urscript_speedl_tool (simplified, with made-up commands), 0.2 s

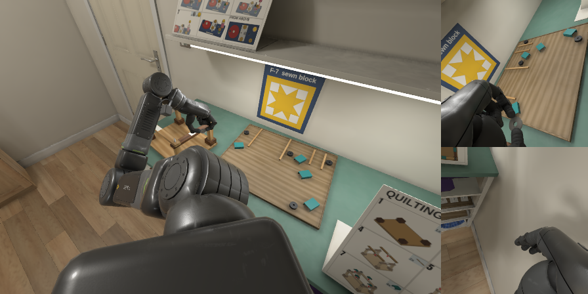R 355 417 -397, -26 97 0, 97 26 2, 96, tips 15 -12 123, 21 106 124, 4 106 125, -13 107 122, -28 104 102. L -64 420 520, 10 99 2, -97 11 -21, 8, tips 18 -31 107, 18 -62 108, 7 -45 64, -10 -42 57, -22 -41 52. Base. Head 79 44. Camera 621, 0 69 72, 100 0 0

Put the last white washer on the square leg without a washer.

right: speedl(in_tool([0.000, 0.000, 0.000, 0.00, 0.00, 0.00]), a=5)
right: rq_move(0)
right: set_thumb([0.000, 0.000, 0.000])
right: set_index([0.000, 0.000, 0.000])
right: set_middle([0.000, 0.000, 0.000])
right: set_ring([0.000, 0.000, 0.000])
right: set_little([0.000, 0.000, 0.000])
left: speedl(in_tool([-0.067, 0.224, 0.014, -0.15, -0.02, -0.17]), a=5)
left: rq_move(255)
left: set_thumb([0.000, 0.000, 0.000])
left: set_index([0.000, 0.000, 0.000])
left: set_middle([0.000, 0.000, 0.000])
left: set_ring([0.000, 0.000, 0.000])
left: set_little([0.000, 0.000, 0.000])
set_base([0.000, 0.000, 0.00])
set_head([0.00, 0.00])
